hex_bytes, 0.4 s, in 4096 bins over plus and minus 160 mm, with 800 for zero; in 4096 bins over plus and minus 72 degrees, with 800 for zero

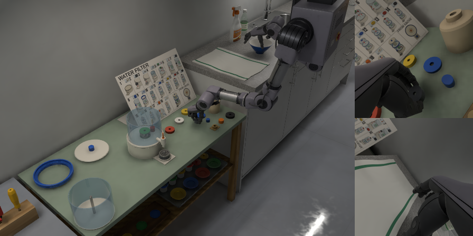R 462 929 2144, -2 95 32, -85 -18 50, 96, tips 15 -12 123, 26 105 124, 5 106 125, -16 106 122, -40 102 103. L 84 1208 1716, 0 100 1, 51 1 -86, 28, tips 14 -25 124, 22 -68 125, 5 -68 124, -11 -40 60, -27 -38 54. Base. Camera 1245, -2 57 82, 100 3 0

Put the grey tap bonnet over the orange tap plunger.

800800800800800800000800800800800800800800800800800800800800800800437A4350A81F8175F1DD28037DD7F38008107F380081C7FD7FF7F37E08007F37F2800800800
